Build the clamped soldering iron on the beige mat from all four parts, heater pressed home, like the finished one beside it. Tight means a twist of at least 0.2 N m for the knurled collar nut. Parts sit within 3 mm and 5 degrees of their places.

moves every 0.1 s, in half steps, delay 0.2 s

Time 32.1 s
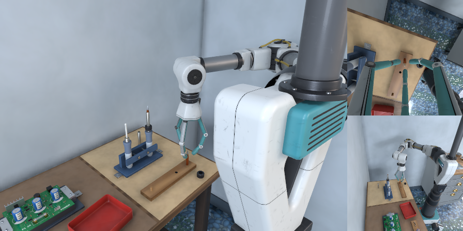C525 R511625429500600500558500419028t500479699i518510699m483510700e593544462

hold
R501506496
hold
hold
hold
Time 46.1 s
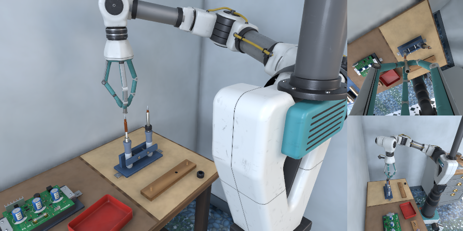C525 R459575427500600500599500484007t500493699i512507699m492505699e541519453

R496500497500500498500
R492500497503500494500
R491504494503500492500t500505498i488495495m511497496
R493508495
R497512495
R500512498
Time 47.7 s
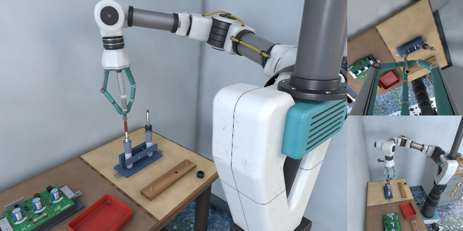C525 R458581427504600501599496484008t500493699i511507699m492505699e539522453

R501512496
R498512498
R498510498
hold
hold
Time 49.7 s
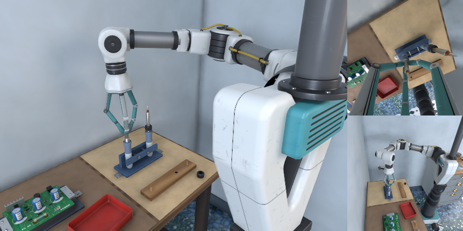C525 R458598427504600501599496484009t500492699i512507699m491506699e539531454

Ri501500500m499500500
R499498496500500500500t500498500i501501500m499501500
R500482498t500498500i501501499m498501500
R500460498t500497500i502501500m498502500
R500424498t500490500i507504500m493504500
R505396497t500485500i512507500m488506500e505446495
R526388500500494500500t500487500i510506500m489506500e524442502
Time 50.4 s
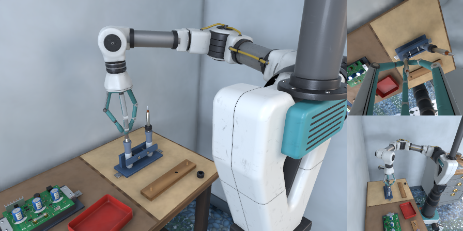C525 R458595427504600501599496484016t500488699i515509699m488508699e539529454

R556400503500486500500i505502500
R592442505500480500500i500499500
R619484503500476502500m499500500
R632524499500476502500
R634548496500476500500
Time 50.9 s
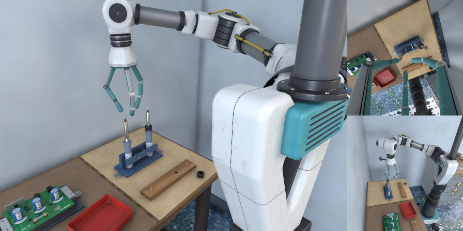C525 R467577428503600501600497491042t500473699i525514699m476514699e550520457

R630562489498476500500
R625572482498476500500
R617580477498474500500
R614586474498474500500
R608592469498474500500e601548502
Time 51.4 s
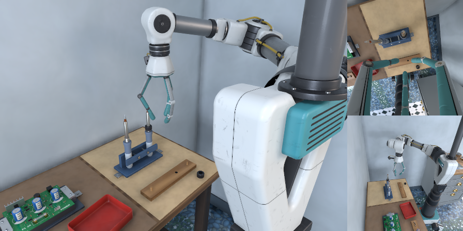C525 R494588426501600501600499509042t500473699i524513699m476514699e574529463

R602598468498476500500
R593602466498476500500
R580602468498476500500
R561596473500480500500
R542584478500484500500
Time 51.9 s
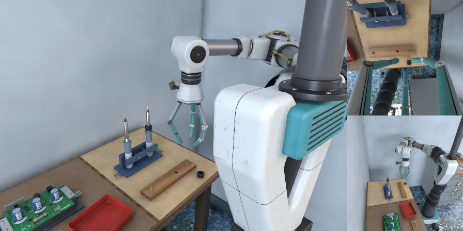C525 R515608420500600500596500526042t500473699i524513699m476514699e593540462

R523564485500490500500
R510544491
R503524494
R500510498500498500500
hold
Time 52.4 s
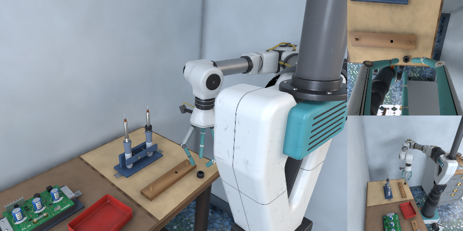C525 R522623417500600500594500535042t500473699i524513699m476514699e598546461

hold
R498498498
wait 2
R502508498
R504520501
R504538501
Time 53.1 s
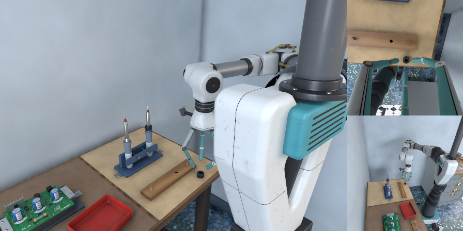C525 R522624417500600500593500536042t500473699i524513699m476514699e598547461

R502548500e512514498
R500550498
R500544498
R501534496
R500522498
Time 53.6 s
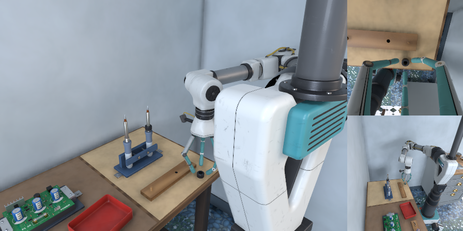C525 R523633418500600500593500536042t500473699i524513699m476514699e598550461

R501512496
hold
hold
hold
R498498498t500502500i498500500m502499500
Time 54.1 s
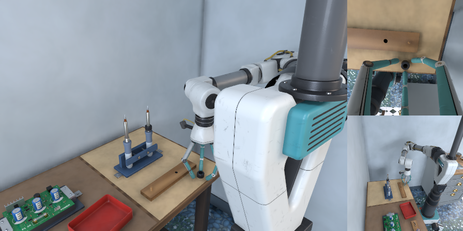C525 R523637417500600500593500536042t500473699i524513699m476514699e598551461

R498498500t500504500i496499500m504498500
Rt500504500m501500500
Rt500504501i497498501
Rt500504500i497498500m500500499
Rt500505500i496497500
Rt500506500i496497500
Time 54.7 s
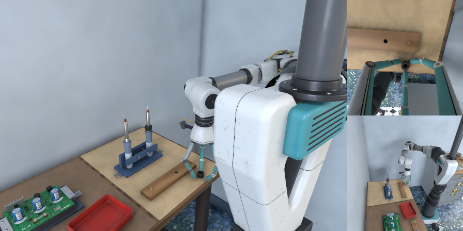C525 R523637418500600500593500536035t500479700i520512700m475514700e598551461

Rt500505500i496498500
Rt500505500i496498500m500501500
R500496498t500505500i496498500
R500482498t500505500i496497500m499500500
R496466497500498500500t500505500i496497500
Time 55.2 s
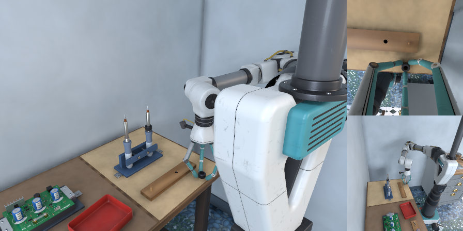C525 R523637418500600500593500536025t500487700i513508699m476515699e599551461

R484442499500486500500t500505500i496497500
R467424501500472500500t500505500i496498500
R449410504502460500500t500502500i495498500m500501500
R437406504500452500500t500502499i498499499m502499500
R426406506500450500500t500505497i494496497m508495498
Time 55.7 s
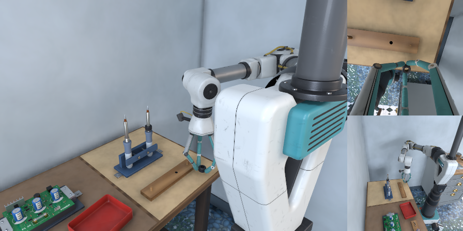C525 R519626418500600500588500547019t500494700i509505700m473515699e595547462

R422406506500448500500t500509496i489494495m514492496
R418408507500450500500t500510496i487493494m516491495e431452503
R418410507500450500500i487494495
R416414507500450500500t500508497i488494495m515491496
R414416506502450500500t500504499i492497497m510494498
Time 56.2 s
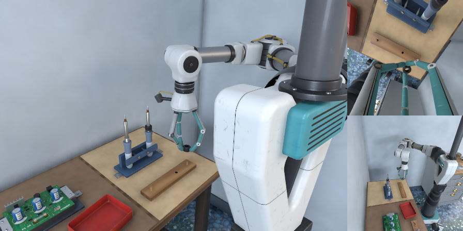C525 R503607421500600500566500575014t500497698i507503698m475514699e580537463

R410418508502448500500
R410420508502448500500m511495498
R407422509500448500500
R405426509500450500500
R401430508500450500500t500506498
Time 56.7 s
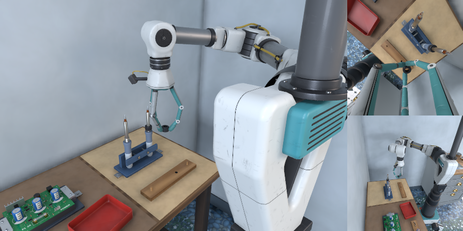C525 R485591423500600500535500594014t500496699i507503698m475514699e563529461

R399434508500450502500
R397444508502450502500
R401458508502454502500t500505498m510494497
R424494506502464500500
R451528504502476500500
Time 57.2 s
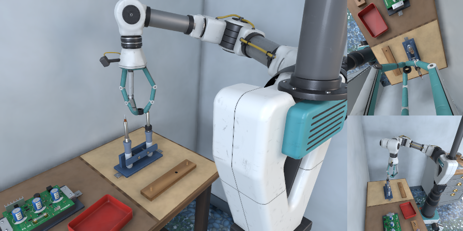C525 R464578426500600499501501600014t500496698i507503698m475515699e546524456

R478546500
R494542499500494502500
R500526498
Rt500505498i493498498m513493497
Rt500506498i492497497
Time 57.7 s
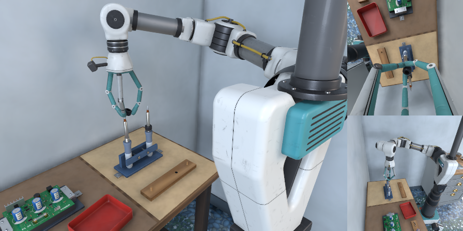C525 R458584427500600499490501599008t500498698i505501697m479512698e541527455

R500502498t500507497i490496496m504498499
Rt500496502i502503502m496503503
Rm498501504
hold
Rm503498500
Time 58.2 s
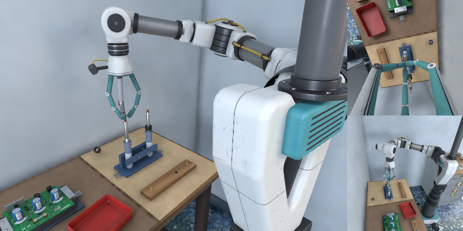C525 R458585427500600499490501599009t500494699i507504699m483510699e541527455

Rm505497500
Rm505497500
Rm504498500
Rm505497500
Rm505497500
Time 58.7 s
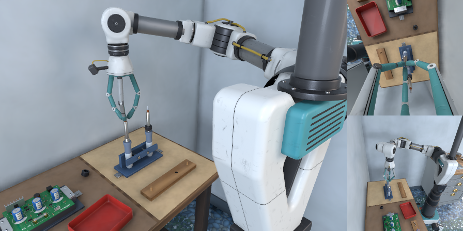C525 R458585427500600499490501599006t500493700i508504700m489506700e541527455

Rm501500500
Rt500505498i493497497m505497497
Rt500509496i488494495m510494495
Rt500504499i495497498m505497498
Rt500498501i502501501m500500501
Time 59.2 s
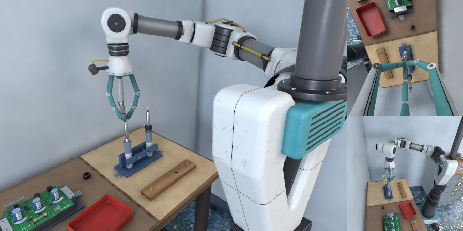C525 R458585427500600499490501599002t500495699i507504699m492505699e541527455

Rt500497501m499501501
Rt500497500i503502500m498501500
R500490498t500497500i503502500m498502500
R500476498t500495500i503502500m497502500
R488466502502494500500t500491500i507504500m494504500
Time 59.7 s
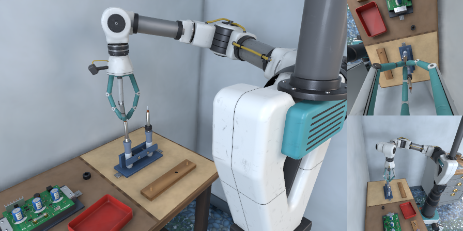C525 R458585427500600499490501599009t500491700i510505700m490506700e541527455

R464466512502482500500t500487500i510506500m490506500
R434486518502470500500t500486500i512507500m488507500
R412518516500460500500i507505500m492504500
R406548507500454500500
R406572493500452500500
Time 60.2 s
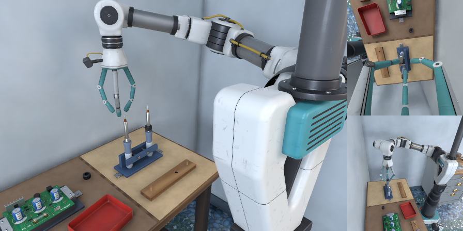C525 R450581430500600500476500597041t500473700i523513700m476514700e535525451

R414582480502452500500
R424590467502452500500
R434594459502450502500
R441596450502450502500
R450596445502452502500
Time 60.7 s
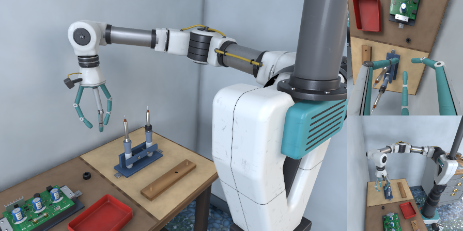C525 R433598427501600499445501584042t500473700i524514700m476514700e520533442

R459594443502454502500
R468588446502458500500
R479576456502464500500
R487562467500474500500
R493544483500484502500
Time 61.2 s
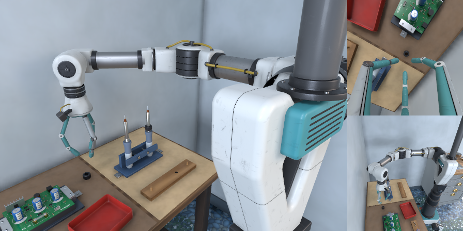C525 R424617417500600500421500562042t500473700i524514700m476514700e511543435

R497530491
hold
hold
hold
hold
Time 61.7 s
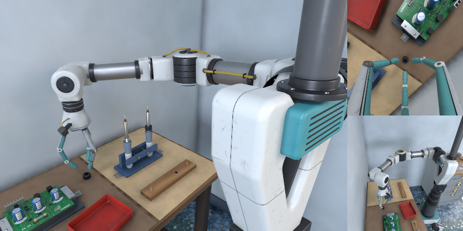C525 R423624415499600500417500556042t500473700i524514700m476514700e511546434

R501510496
R501522496500500498500
R501540496
R498550498
R500552498
R500546498
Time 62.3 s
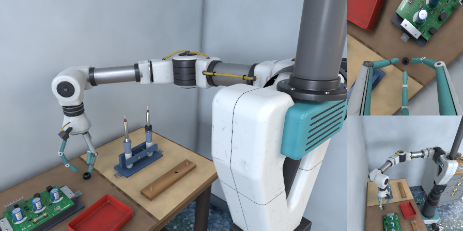C525 R423629415500600500417500556042t500473700i524514700m476514700e510549433

R500534498
R500522498
R500512498
hold
hold
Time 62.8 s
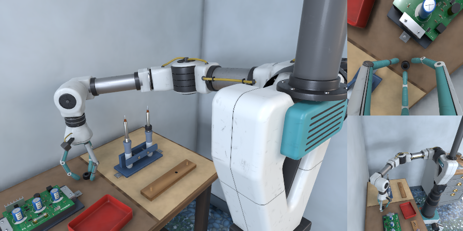C525 R423636415500600500417500556042t500473700i524514700m476514700e510553432

hold
Rt500505500i495497500m505497500
hold
Rt500505500i495497500m506497500
Rt500505500i495497500m505497500
Rt500505500i495497500m505497500
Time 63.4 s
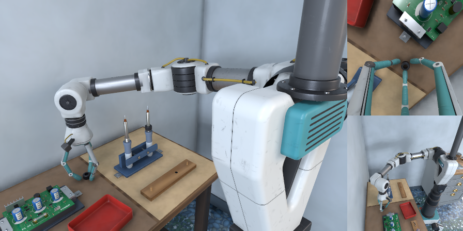C525 R423637415500600500417500556032t500478700i519511700m480511700e510553432

Rt500505500i495497500m505497500
Rt500505500i499499500m502500500
Rt500503499i496497498m505498498
Rt500506497i490494496m511494496
Rt500510496i485491494m515491494
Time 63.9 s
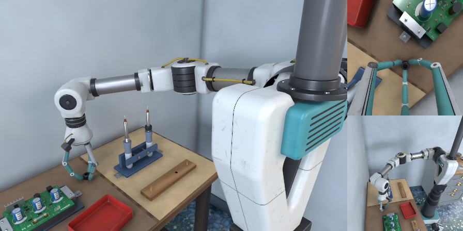C525 R423637415500600500417500556024t500483700i516509700m483510700e510553432

R500490498t500511496i484492494m515491494
R500476498t500510497
R507450497500496500500
R521420495500490500500i486491495
R537394494500484500500m515493495
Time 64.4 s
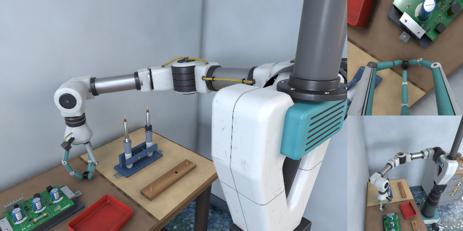C525 R423634415500600500417500556021t500484699i514509699m484508699e510551433

R552378494500480500500
R561372500500478500500
R568372503500476500500
R571374510500476500500
R575374514500476498500
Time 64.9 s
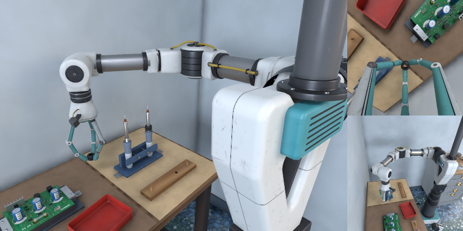C525 R433611415499600500410499544021t500484699i515509699m484509699e519539442

R575378522500478498500
R576380531500478498500
R579390539500478498500
R581400550500478498500
R569436548500480498500
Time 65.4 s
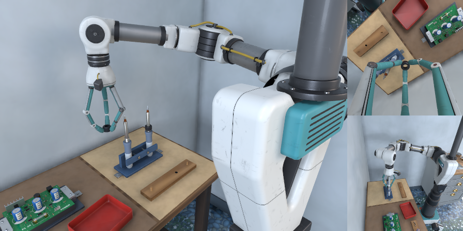C525 R449586420499600500404499529021t500484699i515509699m484509699e532527450

R548488538500486498500
R525530520500492498500
R507544507
R500534500
hold
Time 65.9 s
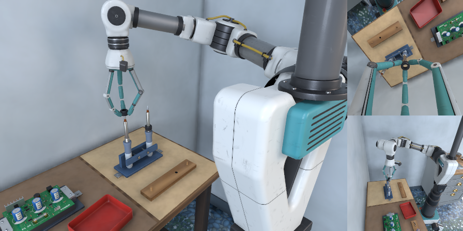C525 R459583427499600500402499520021t500484699i515509699m484509699e542526455

hold
hold
hold
hold
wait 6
R500500498
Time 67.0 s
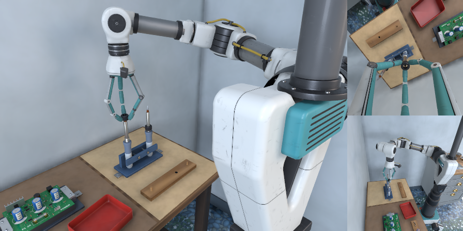C525 R459585427500600500402500520021t500484699i515509699m484509699e541527455

hold
R500502498
R500506498
R501508496m516493495
R501510496
R501510496
R498510498
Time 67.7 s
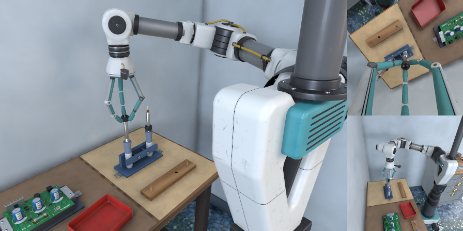C525 R459587427500600500402500520021t500484699i515509699m485509699e542528455

R498510498
R498508498
R501506496
R501504496i485492494m515492494
R501504496
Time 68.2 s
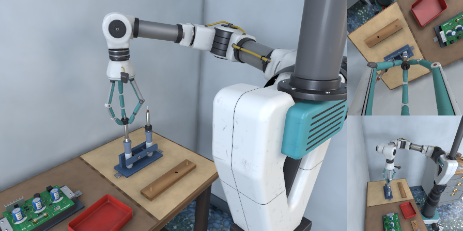C525 R459589427500600500402500520021t500484699i515509699m485509699e542529455

R500504498
R500504498
R500504498
R498508498
R498512498
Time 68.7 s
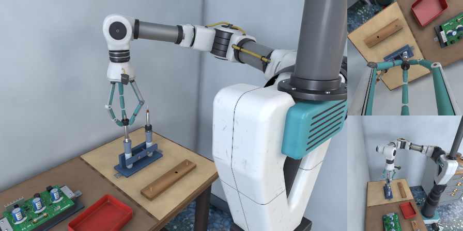C525 R459590427500600500402500520021t500484699i515509699m485509699e542530455

R500498498
hold
hold
hold
hold
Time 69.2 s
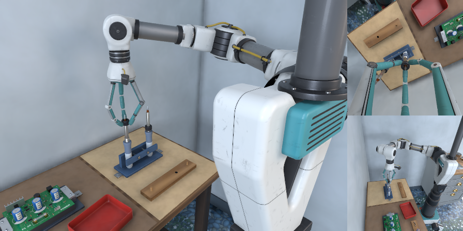C525 R459590427500600500402500520021t500484699i515509699m485509699e542530455

R499498496
hold
hold
R499500494
hold
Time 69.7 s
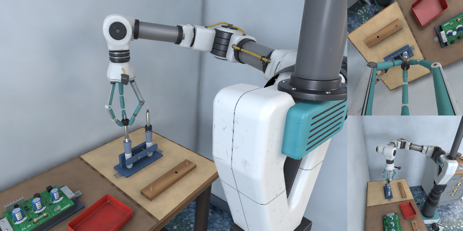C525 R459590427500600500402500520021t500484699i515509699m485509699e542530455

R501500492i485492495m514492495
R501500492
hold
R500502498
R500502502
R500504502
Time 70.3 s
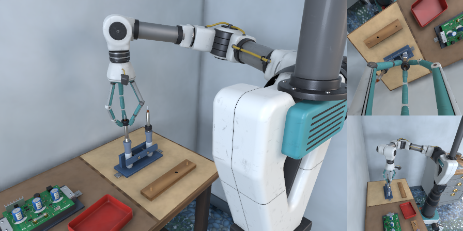C525 R459590427500600500402500520021t500484699i514509699m484509699e542530455

R500506500
R500508498
R500498498
hold
hold
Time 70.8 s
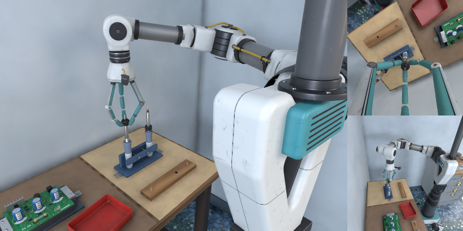C525 R459590427499600500402499520021t500484699i514509699m484509699e542530455

hold
hold
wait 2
R501500496
hold
R501500494i486490495m515493496
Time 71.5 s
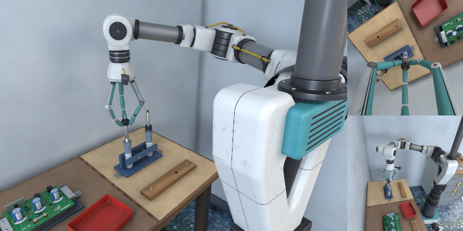C525 R459590427500600500402500520021t500484699i514509699m484509699e542530455

R501500494
R499500492
hold
R499502496
R500504500
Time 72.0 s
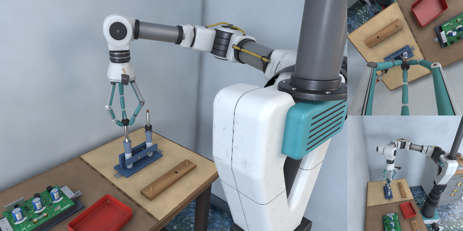C525 R459590427500600500402500520021t500484699i514509699m484509699e542530455

R500506500
R500506500
R498508498
R498498498
hold
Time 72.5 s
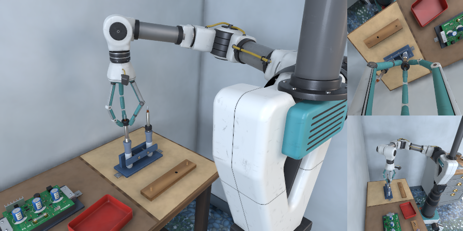C525 R459590427499600500402499520021t500484699i514509699m484509699e542530455

hold
hold
hold
hold
R501496496
